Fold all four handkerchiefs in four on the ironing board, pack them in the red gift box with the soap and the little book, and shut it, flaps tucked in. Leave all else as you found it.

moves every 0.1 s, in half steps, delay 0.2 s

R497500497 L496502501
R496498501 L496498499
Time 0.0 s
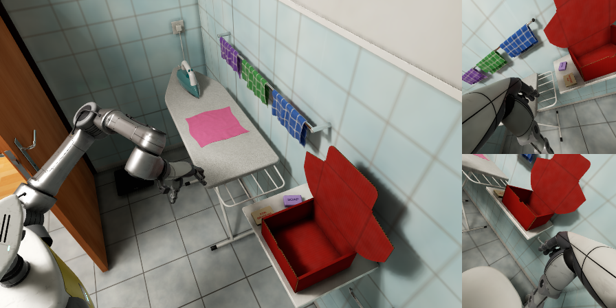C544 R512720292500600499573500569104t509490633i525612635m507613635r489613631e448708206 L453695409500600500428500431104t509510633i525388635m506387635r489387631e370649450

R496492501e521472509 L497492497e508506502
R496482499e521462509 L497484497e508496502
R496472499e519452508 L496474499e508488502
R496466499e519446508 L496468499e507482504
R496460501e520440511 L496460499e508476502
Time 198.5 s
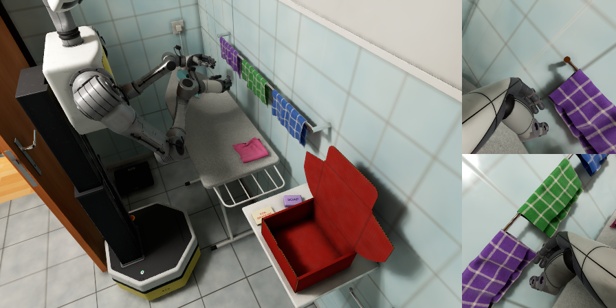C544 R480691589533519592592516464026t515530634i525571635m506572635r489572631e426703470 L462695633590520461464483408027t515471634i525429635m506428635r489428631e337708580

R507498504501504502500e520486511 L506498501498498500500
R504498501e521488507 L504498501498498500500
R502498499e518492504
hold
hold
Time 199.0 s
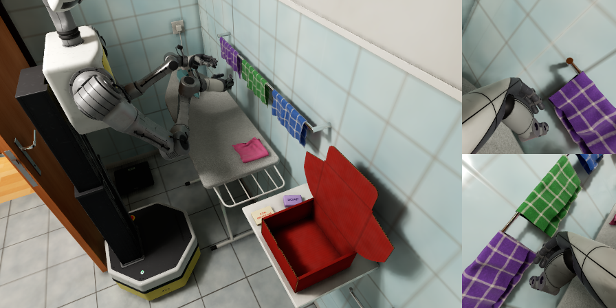C544 R482691590535519592591518462026t515530634i525571635m506572635r489572631e431700472 L463695634591519462465482408027t515471634i525429635m506428635r489428631e339709580

hold
hold
hold
R499496496 L499496494
hold
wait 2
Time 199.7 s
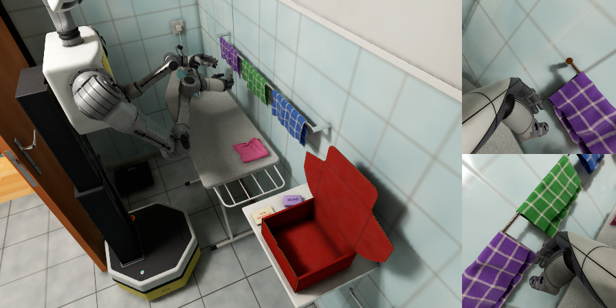C544 R482691590535519592591518462026t515530634i525571635m506572635r489572631e431700471 L463695633591519462465482408027t515471634i525429635m506428635r489428631e339709580

R502498499e510494502 L502498499
R504498499e520490501 L504498499
R510498500e526486502 L510498500
R516498502502500500500e528484504 L515496499
R520498503e530482505 L520496503
R521498505e529482507 L522498503
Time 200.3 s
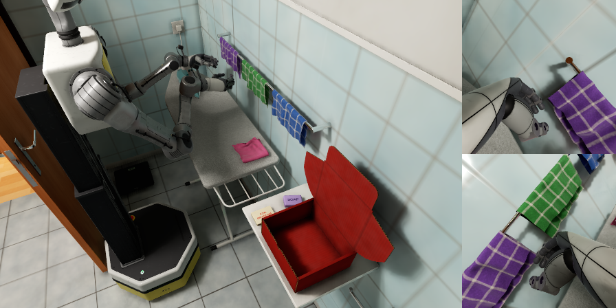C544 R484691591535518592591518462026t515530634i525571635m506572635r489572631e436698471 L466695634591518462465482408027t515471634i525429635m506428635r489428631e342709580

R523498505e522484509 L522498503
R523496505e516486510 L522498503
R520496503e510488509 L518498502500500500500
R516496502e508490510 L516496502
R514498501e508492510 L514498501
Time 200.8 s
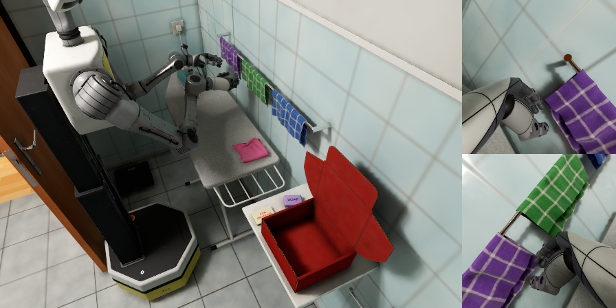C544 R490691593535518592591518462026t515530634i525571635m506572635r489572631e441694473 L471695635590518462465482408027t515471634i525429635m506428635r489428631e347708582

R512498503e508492510 L512498501
R510498500 L510496500
R508498500 L508496500
R504498499500502500500 L504496499
R500494498 L500494498
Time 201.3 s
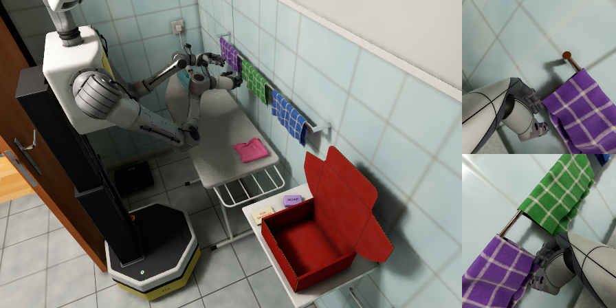C544 R494691594535518592591518462026t515530634i525571635m506572635r489572631e442693474 L475695636590518461465482408027t515471634i525429635m506428635r489428631e351707583

R500488498 L498490500
R500484498 L499484498
R500482498 L500482498
R499482496 L501482496
R499480496 L499480496
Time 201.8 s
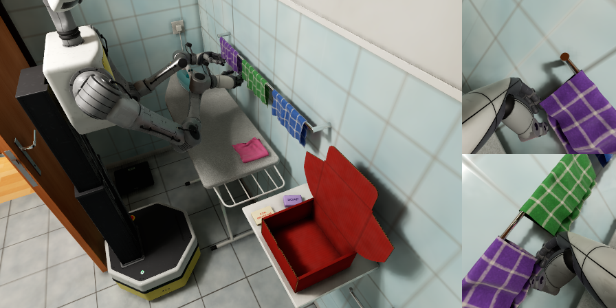C544 R494689594536518592590518461026t515530634i525571635m506572635r489572631e443692475 L475693637590518462465482408027t515471634i525429635m506428635r489428631e351707583

R499480498 L499480498
R499480498 L499480498
R499482498 L499480498
R499484498 L499482496
R499486498e510494502 L499486496
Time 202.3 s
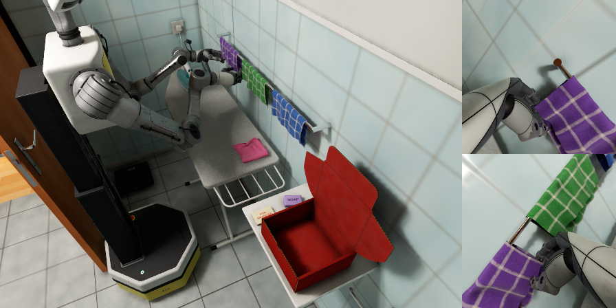C544 R494684594536519592590518461026t515530634i525571635m506572635r489572631e443692475 L475688637590518462465482408027t515471634i525429635m506428635r489428631e352707585

R499490496e510494500 L499490498
R499492496 L499492498
hold
hold
hold
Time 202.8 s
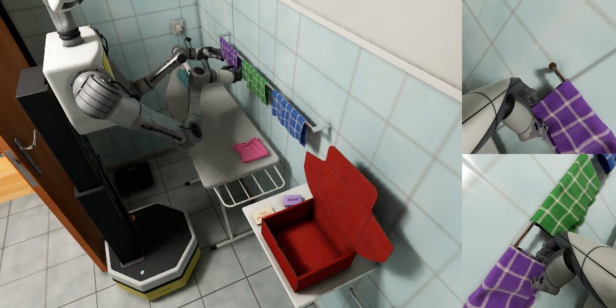C544 R494682594536518592590518461026t515530634i525571635m506572635r489572631e444691476 L476686637590518462465482408027t515471634i525429635m506428635r489428631e353706585

Rt500501500r500498500 Lr500502500
Rt500506499i500497500m500499500r500495500 Lt500495499i500503499m500501500
Rt500501500i500499500r500499500 Lt500499500i500501500r500501500
Rt500504499i500498499r500498500 Lt500497500i500501500
Rt500499500i500501500m500499500r500502500 Lt501490498i499505499m500503499
Ri500500501r500501500 Lt499500500i499500500m500501500
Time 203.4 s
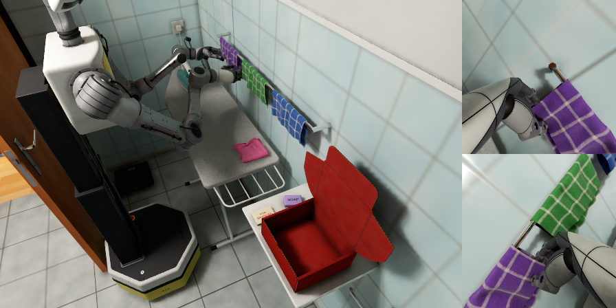C544 R494682594536518592590518461020t516533634i525569635m506571635r489569631e444691476 L475686637590518462465482408022t516468634i525430635m506429635r489429631e353706585

Rt500500501i500499501m500497501r500499500 Lt500496499i500503500m500502500r500505500
Rt500506499i499497499m500498500r500495500 Lt499504502i501498501m500500501r500501500
Rt500500501i500498499m500499500r500499500 Lt500501500i501500500r500502500
Rt500503499i500497499m500498499r500499500 Lt500492498i500504499m500503499r500504500
Rt500509497i500494499m500496499r500496500 Lt500499500i500502500m500503500r500502500
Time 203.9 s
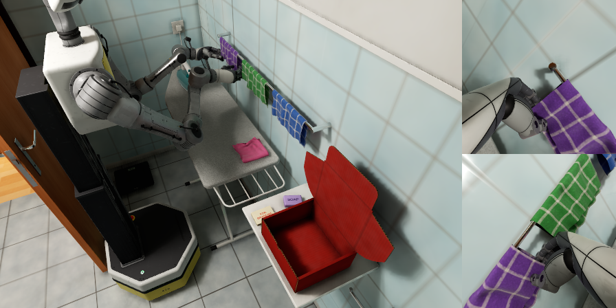C544 R494682594536518592590518461017t516535634i525567635m506568635r489567631e444691476 L475686637590518462465482408018t516465634i525432635m506430636r489432631e353706585

Rt502518494i499490497m500494498r500495500 Lt500499500m500501500r500503500
Rt501516494i499491497m500495498r500496500 Lt500493498i499504499m500502499r500503500
Rt500509497r500497500 Lt500501500i499500500m500501500r499500500
Rt500508497i499494498m500498499 Lt500497499i500502499m500502499r500502500
Rt500508497m500498500 Lt500492497i500505498m500504499r500502500
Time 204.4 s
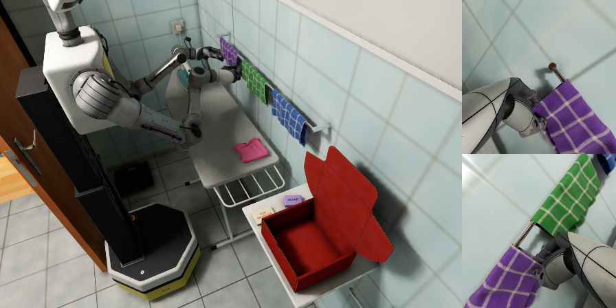C544 R494682594536518592590518461000t518547630i524560633m506562633r489562632e444691476 L475686637590518462465482408008t517459632i524436634m506434635r489436631e353706585

Rt500508497i499493498r500499500 Lt501484494i499509497m500505498
Rt500507497r500499500 Lt499507503i500496502m500499501r500498500
Rt499505498i499494499r500498500 Lt498508503i500495502r500499500
Rt499503499i499496499 Lt499499500i500501500m500500501r500502500
Rt499501501i500497500m500500501 Lt499503501i501500501m500500501r500499500
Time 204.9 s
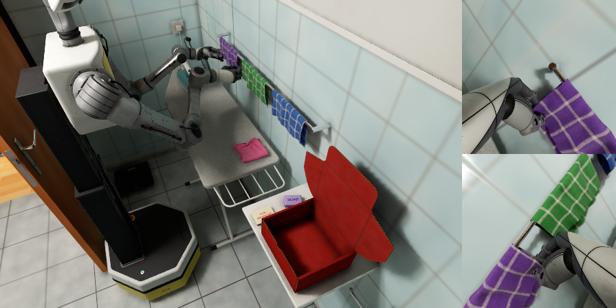C544 R494682594536518592590518461000t518547631i524560634m506561633r489560632e444691476 L475686637590518462465482408008t517460633i524436635m506435635r489436631e353706585

Rt499499501i500499500m500501501r500499500
Rt499504499i500496499m500499500r500499500 Lt499503501i500500501m500501500r500499500
Rt500505499i499495499m500498500r500498500 Lt500494499i499504499m500503499r500504500
Rt500511496i499492497m500496499 Lt500500501i500503500m500502500r500501500
Rt501514495i498490497m500496499 Lt500499500i500502499r500502500
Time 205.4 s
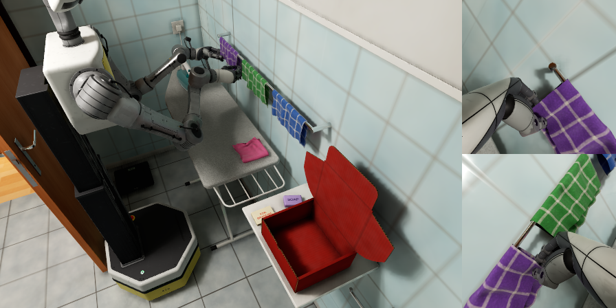C544 R494682594536518592590518461000t518546632i525560635m506560634r489558632e444691476 L475686637590518462465482408007t517460634i524438636m506437635r489437631e353706585

Rt501512495r500499500 Lt500492497i499506498m500503499r500505500
Rt500510496i499492497r500499500 Lt502483494i499510497m500506498r500506500
Rt501514495i499489496m500496499r500498500 Lt502482493i499510496m500506497
Rt501515494 Lt501485494
Rt501515494 Lt501485494i498510496m500503499r500502500
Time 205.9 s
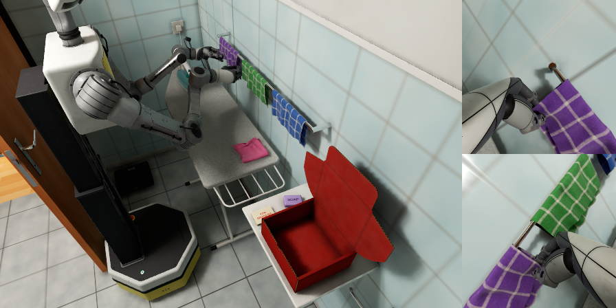C544 R494682594536518592590518461000t518547632i526559635m507558634r489555632e444691476 L475686637590518462465482408000t518454632i525442635m506442633r489444631e353706585

Rt501515494i497488495m499496498r500499500 Lt501485494
Rt501515494 Lt501485494r500501500
Rt501515494 Lt501485494i497511496
Rt501515494m500496498 Lt501485494
Rt501515494 Lt501485494m500504499r500501500
Rt501515493 Lt501484493i498512495
Rt501515493 Lt501484493
Rt501515494 Lt501484493
Rt501515494 Lt501484493
Rt501515494 Lt501484493
Rt501515493 Lt501484493
Rt501515493 Lt501484493
R495496495t501515494 L497496495t501484493
R491496494500500502500t501515494 L491494494500500502500t501484493
R486494491499500504500t501515494 L485492492499500504500t501484493
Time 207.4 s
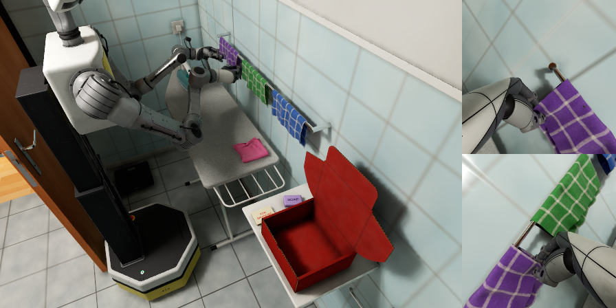C544 R494682594536519592590519461000t518547632i526559635m506558634r489554632e444691476 L475686636590518462465482408000t518454633i524442635m507443634r489446631e353706585

R482492490499500506500t501515493 L483490492497500503500t501484493
R480492489499500506500t501515493 L482490490497500503500t501484493
R480492489499498504500t501515493 L482490490499500506500t501484493
R482492490499500504500t501515494e507496497 L481490492499500506500t501484493
R482492490497500505500t501515494e513492499 L483490492499502506500t501484493
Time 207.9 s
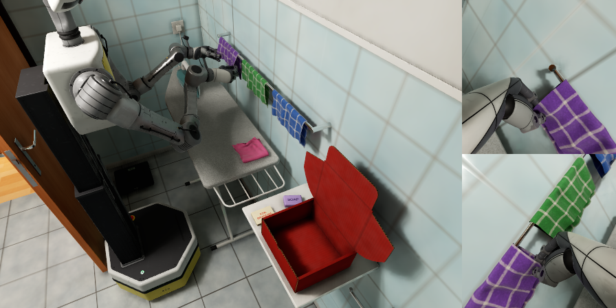C544 R490681592534521592590522461000t518547632i526559635m506558634r489554632e442693475 L471685635590521461466478409000t518454633i524442635m507443634r489446631e350707585

R482492490497500505500t501515494e506496501 L484492490499502506500t501484493
R482492490497500505500t501515494 L482490490499500506500t501484493
R480492489499500506500t501515493 L481490492497500503500t501484493
R482492490499500504500t501515493 L484490490497500503500t501484493
R487492493499500504500t501515493 L488492491499500504500t501484493
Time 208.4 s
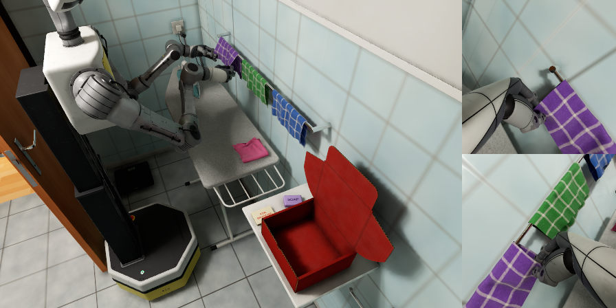C544 R485680590533525591588526461000t518548632i526559635m506558634r489554632e442693474 L466683633589525461467475409000t518453633i524442635m507443634r489446631e347706586

R491494494t501515494 L491494494t501484493
Rt501515494 L497496497500502502500t501484493
Rt501515494 L499498498t501484493
Rt501515494 Lt501484493
Rt501515493 Lt501484493
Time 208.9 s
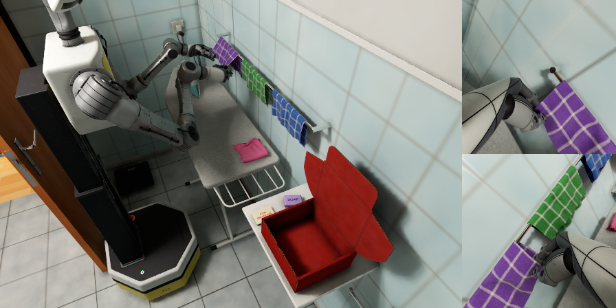C544 R483679589533526591588527461000t518548632i526559635m506558634r489554632e441693474 L465682633588526460467473410000t518453633i524442635m507443634r489446631e346706587

Rt501515493 Lt501484493
Rt501515493 Lt501484493
Rt501515494 Lt501484493
Rt501515494 Lt501484493
Rt501515494 Lt501484493
